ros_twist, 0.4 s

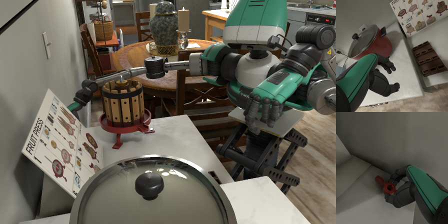R 734 -442 22, 19 33 -93, 93 -37 6, 27, tips 16 26 124, 23 69 125, 6 68 124, -10 41 62, -21 40 56. L 536 314 273, -1 -1 -100, -96 26 1, 33, tips 15 -22 124, 23 -71 126, 6 -71 125, -10 -40 66, -22 -39 59. Base. Camera 1092 632 591, -58 -70 -42, -76 65 -3

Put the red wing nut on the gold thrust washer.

right_twist: {linear: {x: -0.018, y: 0.021, z: 0.143}, angular: {x: 0.00, y: 0.00, z: 0.10}}
right_gripper: {position: 0.012}
right_thumb: {thumb_x: -0.001, thumb_y: -0.006, thumb_z: 0.002}
right_index: {index_x: 0.002, index_y: 0.000, index_z: 0.002}
right_middle: {middle_x: 0.000, middle_y: -0.003, middle_z: 0.000}
right_ring: {ring_x: 0.000, ring_y: 0.001, ring_z: -0.008}
right_little: {little_x: -0.002, little_y: 0.001, little_z: -0.007}
left_twist: {linear: {x: 0.001, y: 0.000, z: 0.000}, angular: {x: 0.00, y: 0.00, z: 0.00}}
left_gripper: {position: 0.034}
left_thumb: {thumb_x: 0.000, thumb_y: 0.000, thumb_z: 0.000}
left_index: {index_x: 0.000, index_y: 0.000, index_z: 0.000}
left_middle: {middle_x: 0.000, middle_y: 0.000, middle_z: 0.000}
left_ring: {ring_x: 0.000, ring_y: 0.000, ring_z: 0.000}
left_little: {little_x: 0.000, little_y: 0.000, little_z: 0.000}
cmd_vel: {linear: {x: 0.000, y: 0.000}, angular: {z: 0.000}}
